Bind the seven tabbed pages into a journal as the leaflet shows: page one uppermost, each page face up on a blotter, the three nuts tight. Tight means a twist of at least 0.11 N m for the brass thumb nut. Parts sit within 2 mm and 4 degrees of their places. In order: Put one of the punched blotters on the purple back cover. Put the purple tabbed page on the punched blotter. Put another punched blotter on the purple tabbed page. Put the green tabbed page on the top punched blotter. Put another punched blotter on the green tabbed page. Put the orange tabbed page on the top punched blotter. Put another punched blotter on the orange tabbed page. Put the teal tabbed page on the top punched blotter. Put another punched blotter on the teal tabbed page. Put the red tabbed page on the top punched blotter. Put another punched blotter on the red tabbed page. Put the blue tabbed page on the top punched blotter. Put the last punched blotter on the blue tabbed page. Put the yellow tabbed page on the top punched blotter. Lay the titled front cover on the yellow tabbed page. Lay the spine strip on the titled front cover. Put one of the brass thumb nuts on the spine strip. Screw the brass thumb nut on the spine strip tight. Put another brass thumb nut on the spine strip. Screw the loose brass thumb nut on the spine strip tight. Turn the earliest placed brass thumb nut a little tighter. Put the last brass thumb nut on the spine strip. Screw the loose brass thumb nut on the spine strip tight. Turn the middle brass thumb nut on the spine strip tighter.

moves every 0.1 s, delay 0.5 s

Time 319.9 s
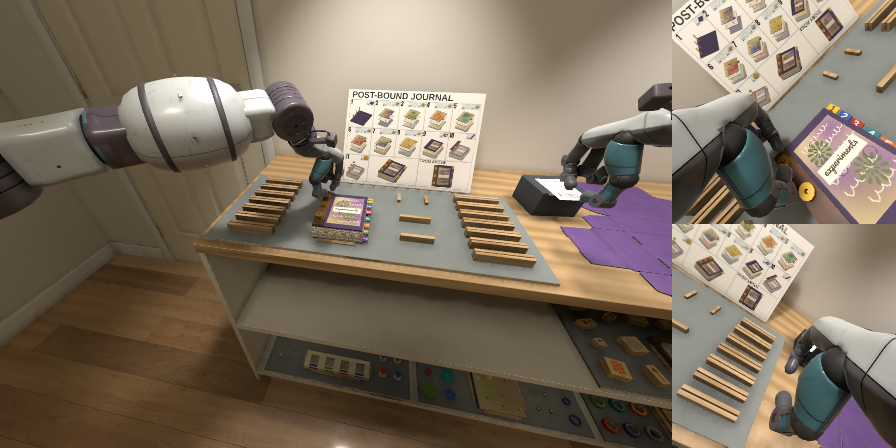C537 R611562350500600500518500598016t524533633i526584636m509554593e664522224 L494589397498600495457495410010t525464633i526420635m509446589e381536320

L501503498500440502500
L502502498499440502500e557493518
L503505497499440502500e557473513
L502501498499444502500e554459508
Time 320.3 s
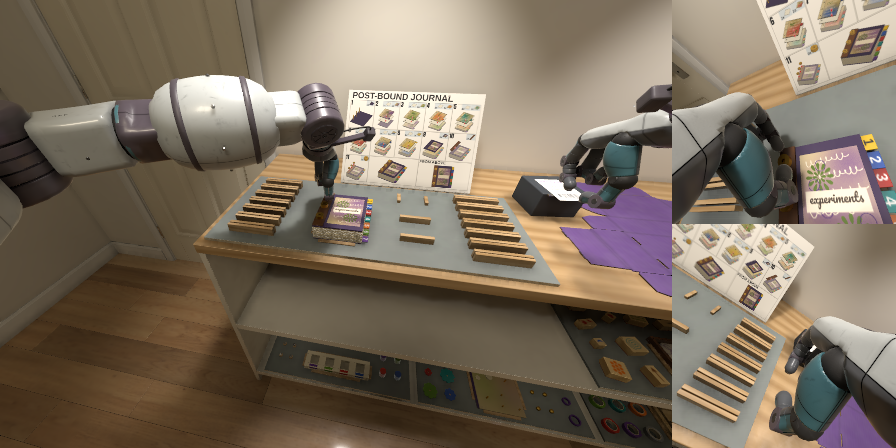C537 R611562350500600500518500598016t524533633i526584636m509554593e664522224 L494590396503600495524494403011t525464633i526420635m509445592e390533325

L501499499499465502500e534472503
L501497500499487502500
L499500499
hold
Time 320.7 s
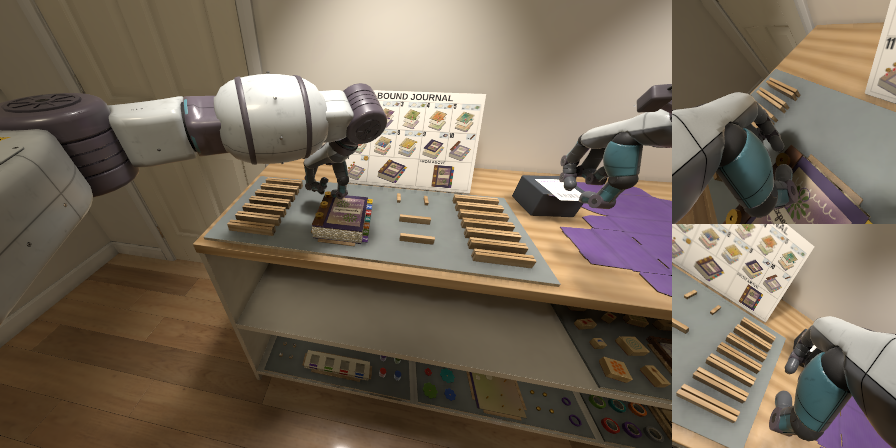C537 R611562350500600500518500598016t524533633i526584636m509554593e664522224 L494592396506600498589493456011t525464633i526420635m509445592e410533332

hold
hold
Lt499496500i500504500
Lt500495500i501505500
